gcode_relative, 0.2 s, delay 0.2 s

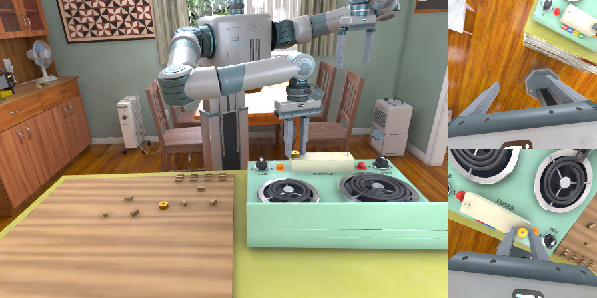R 603 -124 120, 1 0 -100, -22 -97 0, 35. L 459 263 329, 0 0 -100, 0 -100 0, 128. Base. Camera 1249 -691 507, -82 41 -40, 47 88 -5

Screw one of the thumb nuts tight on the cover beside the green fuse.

T1 G91 G1 X0.1 Y-0.3 Z-0.1 A-0.1 B0.0 C23.7 S35.5
